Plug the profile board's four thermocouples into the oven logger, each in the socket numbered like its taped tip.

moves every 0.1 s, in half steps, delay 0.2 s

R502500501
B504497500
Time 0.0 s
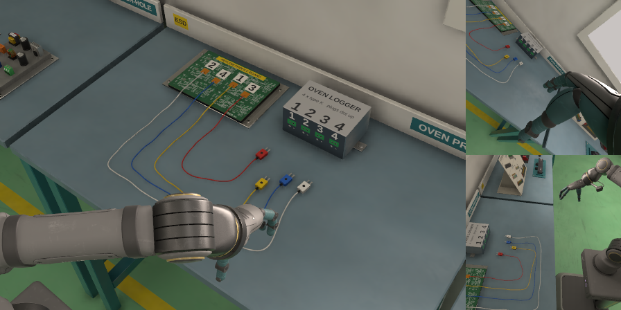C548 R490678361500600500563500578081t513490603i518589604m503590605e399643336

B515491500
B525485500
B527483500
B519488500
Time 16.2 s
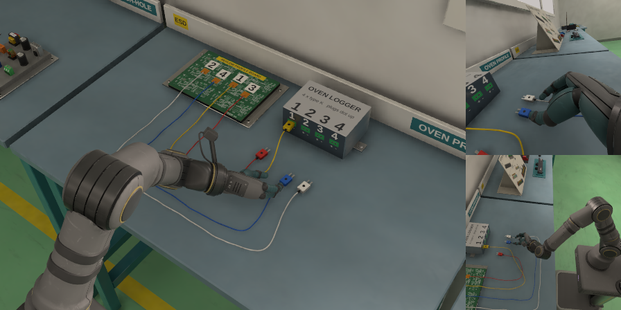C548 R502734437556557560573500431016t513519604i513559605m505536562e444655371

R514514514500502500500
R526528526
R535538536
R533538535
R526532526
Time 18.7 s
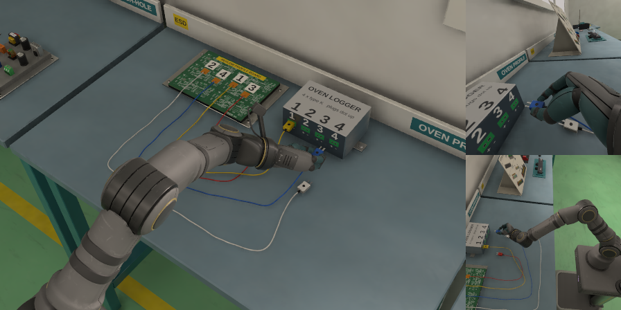C548 R527730451552558563577500437005t514526604i514551605m505537555e455665376

R508508508501496498500t501511497i502488496m500501499
Rt500508498i501492498m500501499
Rt501508498
hold
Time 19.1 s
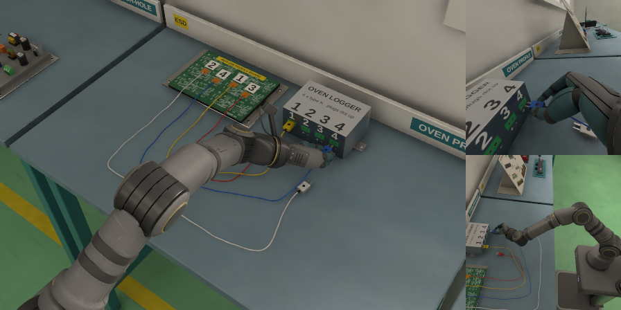C548 R531733455549558565580500439005t513526604i513551605m506537553e457669378

hold
hold
R504498502
R505496504501500498500
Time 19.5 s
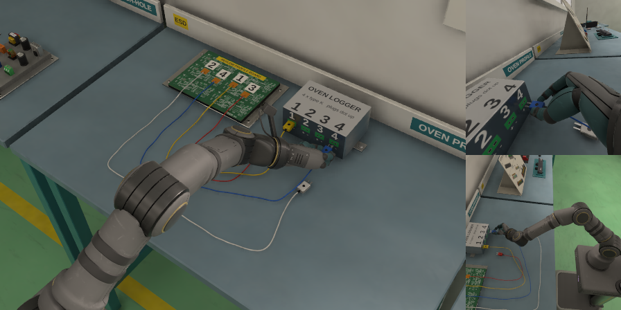C548 R531733455549558565580499440006t514526604i513551605m506538553e457669378

R506498507
R508498508
R510498508
R509500510
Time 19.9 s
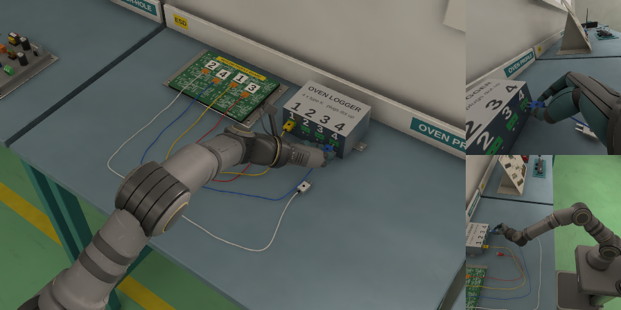C548 R532733456550557565580499440006t514526604i513551605m506538553e458670378

R509500510
R508500512t501510497i502490496
R510500513t502512496i502488495
R506502511t502514496i502486495
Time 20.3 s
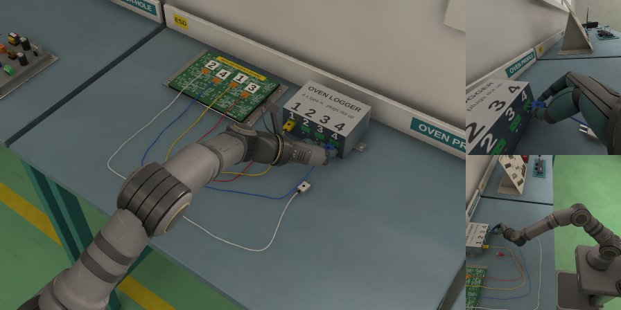C548 R533733457550557565580499440006t513526604i513551605m506538553e458671379

Rt502516495i503484494
Rt503518494i503482493
Rt504519493i504480492
hold
